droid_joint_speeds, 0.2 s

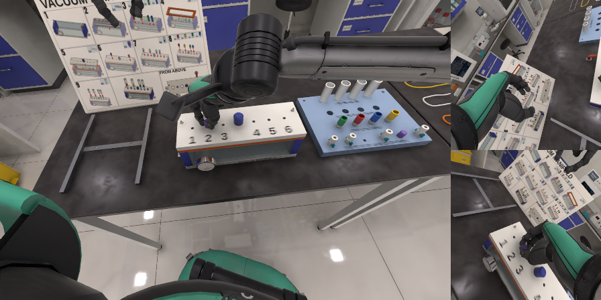R joints 104 16 -92 113 62 -60 53, 404 154 930, 3 5 -100, 61 79 6, 1, tips 15 41 123, 25 61 126, 5 52 123, -10 43 56, -22 42 51. L joints 138 80 -103 104 99 -75 5, 506 351 1087, 0 0 -100, -94 34 0, 36, tips 15 -21 124, 24 -72 125, 7 -73 125, -10 -40 66, -22 -39 59. Torso joints 197. Base. Head 17 46. Camera 153 24 1231, 52 21 -83, 29 -96 -5

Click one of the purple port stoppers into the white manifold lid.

[-0.01, 0.00, -0.01, 0.01, -0.02, 0.01, 0.01, 0.94, -0.013, -0.109, 0.039, 0.016, 0.080, 0.023, 0.000, 0.038, 0.013, 0.000, 0.000, 0.000, 0.000, 0.000, 0.000, 0.00, 0.00, 0.00, 0.00, 0.00, 0.00, 0.00, 0.62, 0.000, 0.000, 0.000, 0.000, 0.000, 0.000, 0.000, 0.000, 0.000, 0.000, 0.000, 0.000, 0.000, 0.000, 0.000, 0.001, 0.000, 0.000, 0.00, 0.00, 0.00]
